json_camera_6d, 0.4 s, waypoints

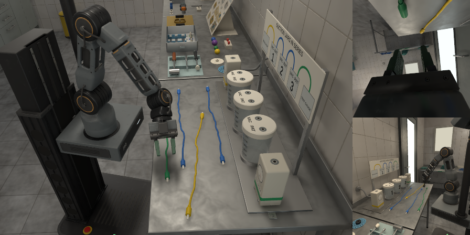R -35 117 973, 13 97 -22, 99 -12 7, 42. Base. Camera 795, -5 -79 -61
{"arm": {"position": [-0.035, 0.117, 0.973], "rotation": [-0.042, 0.228, 0.973, 0.990, -0.119, 0.070], "gripper": 0.042}, "base": [0.000, 0.000, 0.000]}

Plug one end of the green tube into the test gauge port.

{"arm": {"position": [-0.034, 0.194, 1.024], "rotation": [-0.014, 0.218, 0.976, 0.995, -0.095, 0.035], "gripper": 0.031}, "base": [0.000, 0.000, 0.000]}
